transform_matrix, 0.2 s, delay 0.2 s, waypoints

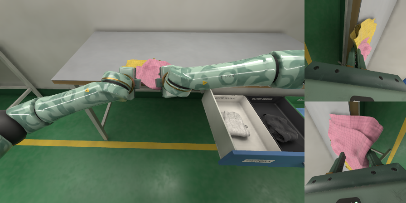R 680 -43 166, 75 16 -64, -63 -11 -77, 60. L 673 77 178, 82 -10 -56, 55 -7 83, 3. Base. Head 0 48. Camera 251 0 517, 67 0 -74, 0 -100 0
right matrix: 0.194 -0.628 0.754 0.680 -0.981 -0.108 0.163 -0.043 -0.021 -0.771 -0.637 0.166; gripper: 0.060
left matrix: 0.120 0.554 0.824 0.673 0.993 -0.065 -0.101 0.077 -0.002 0.830 -0.558 0.178; gripper: 0.003
base: 0.000 0.000 0.000
head: 0.000 0.839

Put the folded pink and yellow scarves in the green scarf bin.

right matrix: 0.195 -0.626 0.755 0.700 -0.981 -0.108 0.163 -0.033 -0.021 -0.772 -0.635 0.156; gripper: 0.076
left matrix: 0.111 0.559 0.822 0.672 0.994 -0.060 -0.093 0.077 -0.003 0.827 -0.562 0.178; gripper: 0.000
